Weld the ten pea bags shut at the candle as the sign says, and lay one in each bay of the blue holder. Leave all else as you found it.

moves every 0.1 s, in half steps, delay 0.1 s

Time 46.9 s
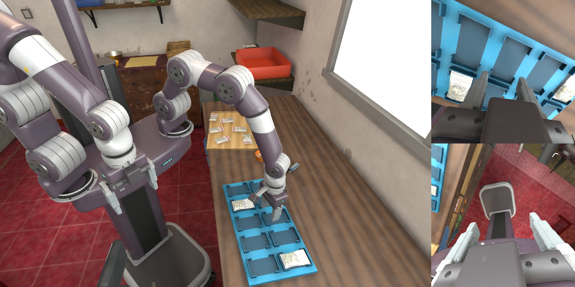C538 R450622348500600500432500427094e399521365 L545688385500600500541500409054e514572402

L463500615502482502500
L463500617502482502500
L463500615502480500500
L463500615502480500500
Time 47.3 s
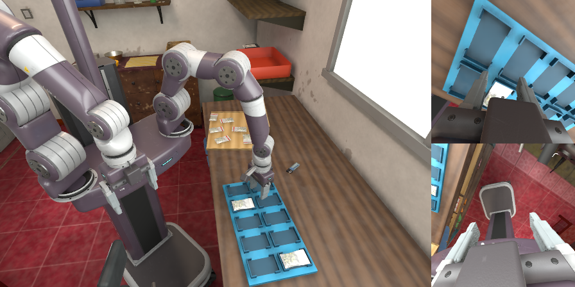C538 R450622348500600500432500427094e399521365 L538688409500600500553500415054e513566416

L463500615502482500500
L461498617502482500500
L463498617502480500500
L463500617502480502500
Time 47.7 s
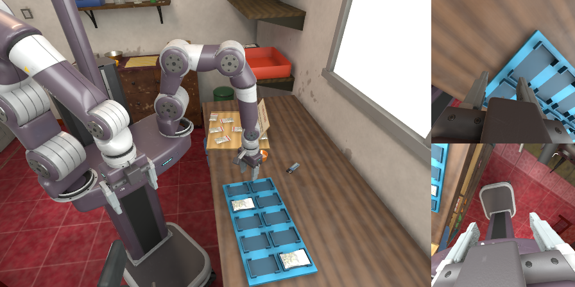C538 R450622348500600500432500427094e399521365 L531688433501600500564499423054e512563431

L463500617502480502500
L463498617502480500500
L463498617502482500500
L465498617502482500500
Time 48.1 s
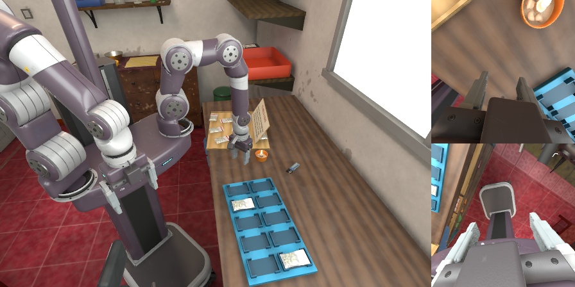C538 R450622348500600500432500427094e399521365 L523688457501600500574499433054e510562450

L465498617502480502500
L463498617502480502500
L461498617502482500500
L463498617502482500500
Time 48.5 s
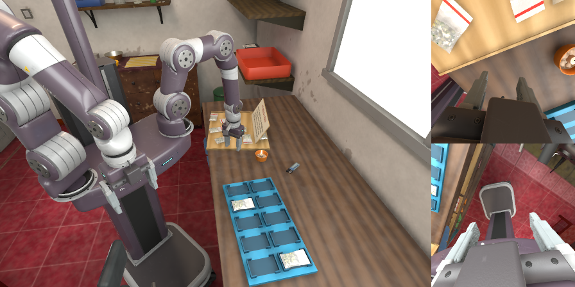C538 R450622348500600500432500427094e399521365 L516688481500600500583499444054e503563467

L463498617502480502500
L463498617502480502500
L463496617502480502500
L463496615502480502500
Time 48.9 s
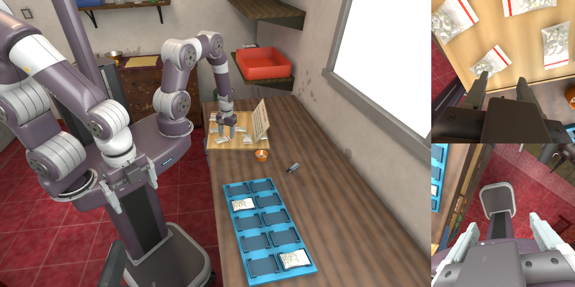C538 R450622348500600500432500427094e399521365 L509688505501600499590499456054e495566481

L463498615502482502500
L463498615502482500500
L463498617502480500500
L463498615502480502500
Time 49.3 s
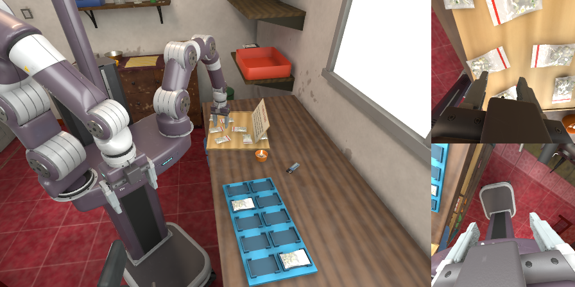C538 R450622348500600500432500427094e399521365 L502688528501600499595499469054e487571492

L463498615502482502500
L463500615502482500500
L468504602502482500500
L472512588502486502500
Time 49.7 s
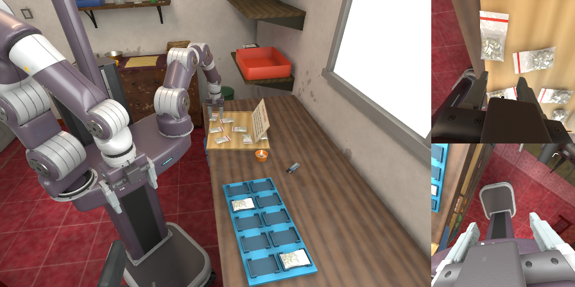C538 R450622348500600500432500427094e399521365 L494688552500600499598499482054e481581503

L481518563504490502500
L488520536504494500500
L494512517502496500500
hold
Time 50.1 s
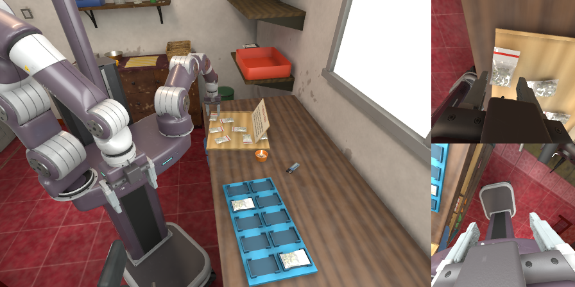C538 R450622348500600500432500427094e399521365 L491692564500600500599500488054e479593508

hold
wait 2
L502498498
L502498496
hold
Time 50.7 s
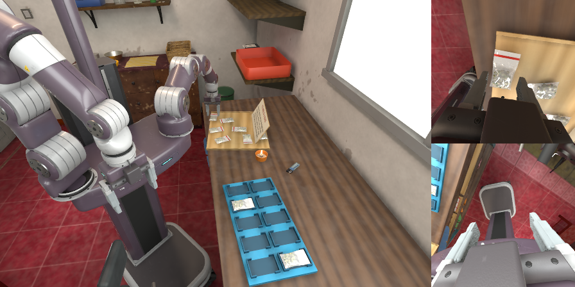C538 R450622348500600500432500427094e399521365 L491693564500600500599500488054e478594509

L502498496
hold
hold
L498508496
L497518494500502500500
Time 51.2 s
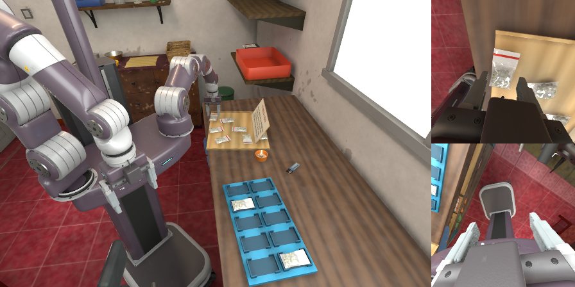C538 R450622348500600500432500427094e399521365 L491693564500600500599500488054e479594509

L497524494
L500524496
L500514498
hold
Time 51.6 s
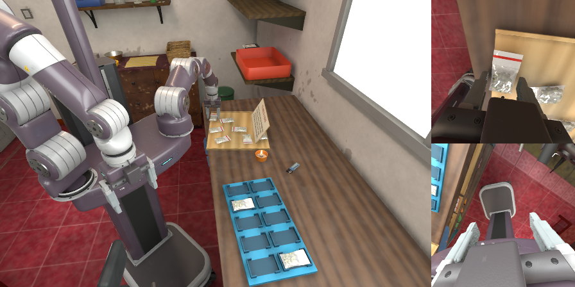C538 R450622348500600500432500427094e399521365 L491697563500600500599500488054e478598509

L500496498502500500500
L500498498502500500481
hold
hold
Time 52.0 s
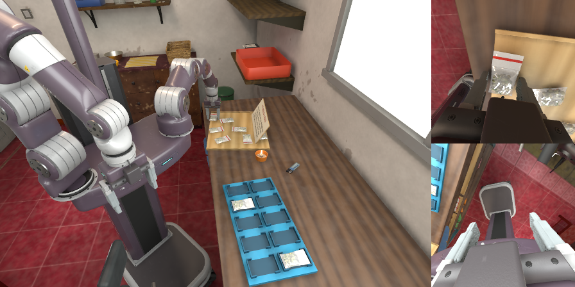C538 R450622348500600500432500427094e399521365 L491698563500600500599500488044e478598509

hold
L500494498
L500482498500500500493
L501466494
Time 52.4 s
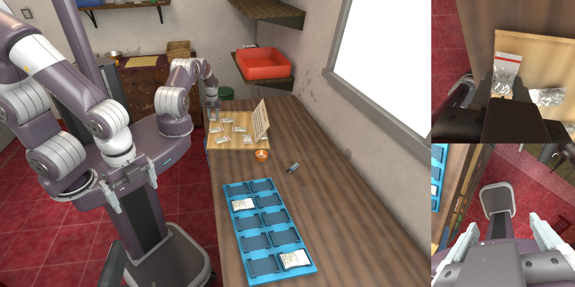C538 R450622348500600500432500427094e399521365 L491698563500600500599500488039e478598509

L510454479500506500500
L520452461500516500500
L535464438498526500500
L547480418498532500500
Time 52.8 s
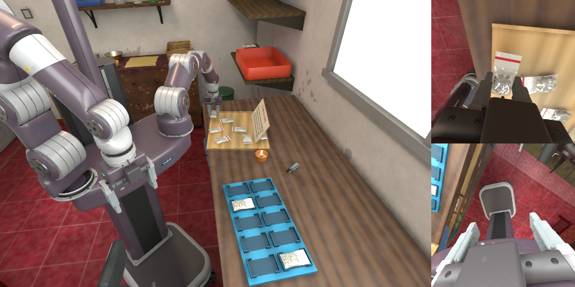C538 R450622348500600500432500427094e399521365 L492690560500600501598500483038e480588507

L553492405498536500500
L555498401498536500500
L555498401498538500500
L553498403500538500500
